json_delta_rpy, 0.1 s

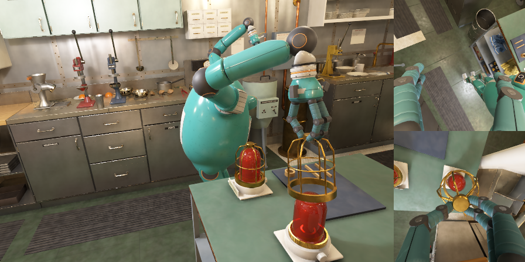R 164 -702 350, 7 -21 -98, 47 -85 22, 20, tips 0 -18 145, 12 23 147, -12 16 146. L 310 423 438, 34 -28 -90, -29 -94 18, 126, tips 0 75 145, 12 -74 147, -12 -74 147. Base. Camera -107 -1308 617, -2 93 -37, 100 0 -6

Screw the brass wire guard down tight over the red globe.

{"right": {"position": {"x": 0.8, "y": -4.2, "z": -9.7}, "rotation": {"roll": 1.3, "pitch": -0.1, "yaw": 0.5}, "grip": 0.04}}
